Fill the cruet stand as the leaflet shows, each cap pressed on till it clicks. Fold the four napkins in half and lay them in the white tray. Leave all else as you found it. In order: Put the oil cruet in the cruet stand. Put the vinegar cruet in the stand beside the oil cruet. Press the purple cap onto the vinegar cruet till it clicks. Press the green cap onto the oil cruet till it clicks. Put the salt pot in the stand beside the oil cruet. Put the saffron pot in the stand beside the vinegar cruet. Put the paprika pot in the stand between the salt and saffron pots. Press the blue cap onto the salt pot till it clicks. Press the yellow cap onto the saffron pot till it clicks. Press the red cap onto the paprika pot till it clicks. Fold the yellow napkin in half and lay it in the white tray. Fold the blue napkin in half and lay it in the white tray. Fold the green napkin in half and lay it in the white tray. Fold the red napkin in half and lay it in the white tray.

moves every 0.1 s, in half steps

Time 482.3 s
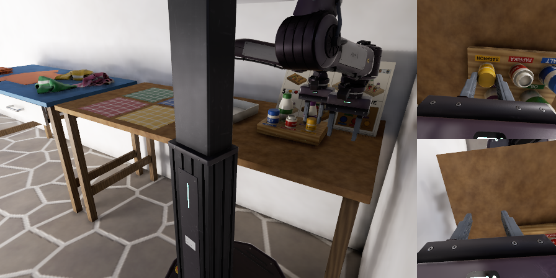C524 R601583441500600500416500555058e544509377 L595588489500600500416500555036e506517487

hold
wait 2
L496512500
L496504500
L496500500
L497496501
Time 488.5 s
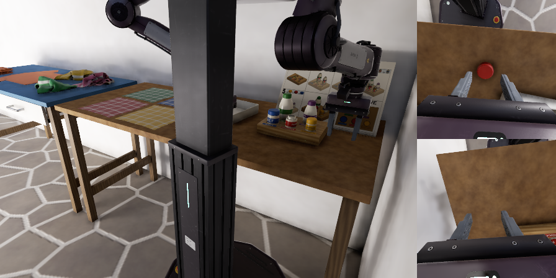C524 R601584442500600500416500555058e544509377 L509594488500600500416500555057e431494488

L504522502
L506532501
L504538500
L503532499
L502522501
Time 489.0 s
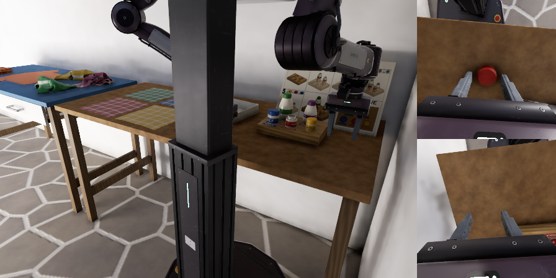C524 R601584442500600500416500555058e544509377 L510603488500600500416500555057e435498487

L500516500
L498510499
L498504499
hold
hold
L501500498500500500460
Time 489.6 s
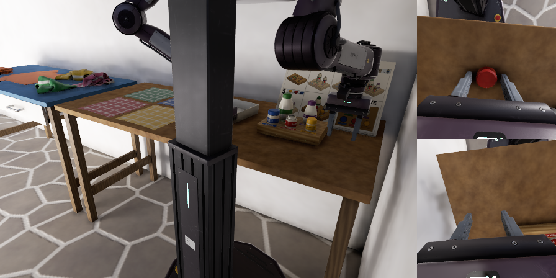C524 R601584442500600500416500555058e544509377 L510605488500600500416500555057e436499486

L501500498500500500460
L500498500500500500460
L498498499500500500460
L498500499500500500460
hold
hold
